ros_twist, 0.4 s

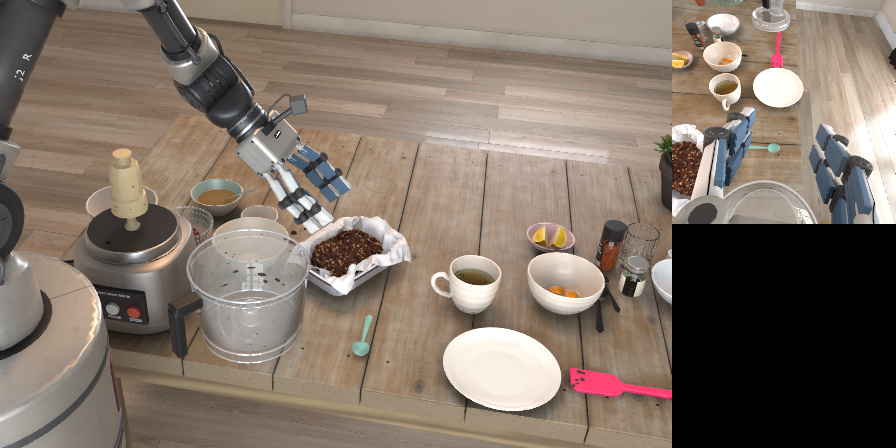R 540 1 1068, 48 -54 -69, -79 -60 -8, 73. Camera -37 -861 1731, 47 68 -56, 83 -55 3

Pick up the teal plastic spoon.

twist: {linear: {x: 0.056, y: 0.012, z: -0.101}, angular: {x: 0.38, y: 0.17, z: -0.95}}
gripper: {position: 0.027}
